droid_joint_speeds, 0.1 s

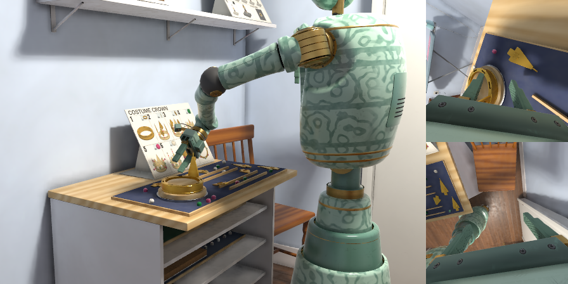R joints 50 86 -25 115 150 -140 83, 351 -448 370, 0 0 -100, 0 -100 0, 110. L joints 78 17 -113 69 96 -121 -67, 515 274 92, 8 74 -67, 16 -67 -72, 56. Torso joints 370. Base. Camera -443 1532 438, 54 -83 -17, -84 -54 0

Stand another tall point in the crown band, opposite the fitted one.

[0.00, 0.00, 0.00, 0.00, 0.00, 0.00, -0.01, 0.00, -0.03, -0.04, 0.06, -0.27, -0.23, 0.26, 1.17, 0.49, 0.000, 0.000, 0.000, 0.00]
